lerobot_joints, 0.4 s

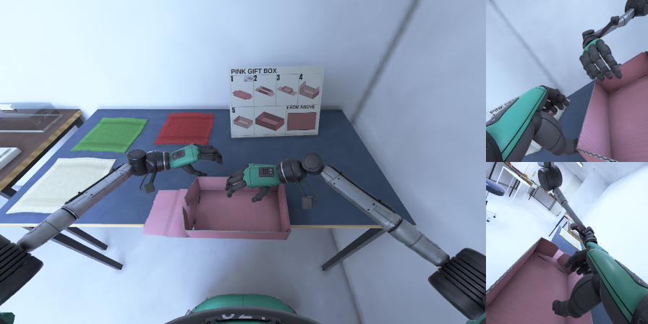R joints 29 36 -43 101 94 -56 -62, 404 1 97, 1 42 -91, 3 91 42, 66, tips 15 7 124, 21 87 125, 4 87 125, -13 88 121, -28 90 109. L joints 34 40 -43 74 135 -53 -96, 520 109 92, 19 -64 -75, -21 72 -66, 66, tips 15 -6 124, 21 -87 125, 4 -87 125, -13 -87 122, -27 -90 109. Torso joints 302. Base. Head 0 44. Camera 111 0 576, 67 0 -74, 0 -100 0
{"right_j1.pos": 28.7, "right_j2.pos": 36.1, "right_j3.pos": -43.4, "right_j4.pos": 100.9, "right_j5.pos": 94.0, "right_j6.pos": -56.0, "right_j7.pos": -62.0, "right_grip.pos": 68, "right_thumb_x.pos": 14.8, "right_thumb_y.pos": 6.7, "right_thumb_z.pos": 123.9, "right_index_x.pos": 21.2, "right_index_y.pos": 87.4, "right_index_z.pos": 125.3, "right_middle_x.pos": 3.9, "right_middle_y.pos": 87.3, "right_middle_z.pos": 125.2, "right_ring_x.pos": -12.7, "right_ring_y.pos": 87.6, "right_ring_z.pos": 121.4, "right_little_x.pos": -27.6, "right_little_y.pos": 90.2, "right_little_z.pos": 108.9, "left_j1.pos": 34.5, "left_j2.pos": 40.5, "left_j3.pos": -43.4, "left_j4.pos": 73.8, "left_j5.pos": 134.5, "left_j6.pos": -53.3, "left_j7.pos": -95.8, "left_grip.pos": 69, "left_thumb_x.pos": 14.7, "left_thumb_y.pos": -6.2, "left_thumb_z.pos": 124.1, "left_index_x.pos": 20.6, "left_index_y.pos": -87.2, "left_index_z.pos": 125.1, "left_middle_x.pos": 4.1, "left_middle_y.pos": -87.2, "left_middle_z.pos": 125.2, "left_ring_x.pos": -12.8, "left_ring_y.pos": -87.4, "left_ring_z.pos": 121.6, "left_little_x.pos": -27.2, "left_little_y.pos": -89.9, "left_little_z.pos": 108.9, "t1.pos": 302.2, "forward.pos": 0.0, "left.pos": 0.0, "turn_left.pos": 0.0, "pan.pos": 0.0, "tilt.pos": 44.1}

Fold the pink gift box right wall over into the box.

{"right_j1.pos": 28.3, "right_j2.pos": 34.5, "right_j3.pos": -43.7, "right_j4.pos": 99.5, "right_j5.pos": 94.2, "right_j6.pos": -55.1, "right_j7.pos": -63.4, "right_grip.pos": 68, "right_thumb_x.pos": 14.9, "right_thumb_y.pos": 6.7, "right_thumb_z.pos": 123.9, "right_index_x.pos": 21.1, "right_index_y.pos": 87.6, "right_index_z.pos": 125.3, "right_middle_x.pos": 4.0, "right_middle_y.pos": 87.7, "right_middle_z.pos": 125.1, "right_ring_x.pos": -12.7, "right_ring_y.pos": 87.8, "right_ring_z.pos": 121.4, "right_little_x.pos": -27.5, "right_little_y.pos": 89.3, "right_little_z.pos": 109.8, "left_j1.pos": 32.2, "left_j2.pos": 43.0, "left_j3.pos": -43.6, "left_j4.pos": 78.3, "left_j5.pos": 135.6, "left_j6.pos": -51.3, "left_j7.pos": -95.8, "left_grip.pos": 69, "left_thumb_x.pos": 14.8, "left_thumb_y.pos": -6.4, "left_thumb_z.pos": 124.9, "left_index_x.pos": 20.9, "left_index_y.pos": -87.5, "left_index_z.pos": 125.1, "left_middle_x.pos": 3.7, "left_middle_y.pos": -87.1, "left_middle_z.pos": 125.0, "left_ring_x.pos": -12.9, "left_ring_y.pos": -87.5, "left_ring_z.pos": 121.6, "left_little_x.pos": -27.2, "left_little_y.pos": -90.2, "left_little_z.pos": 108.9, "t1.pos": 301.5, "forward.pos": 0.0, "left.pos": 0.1, "turn_left.pos": 0.0, "pan.pos": 0.2, "tilt.pos": 44.0}
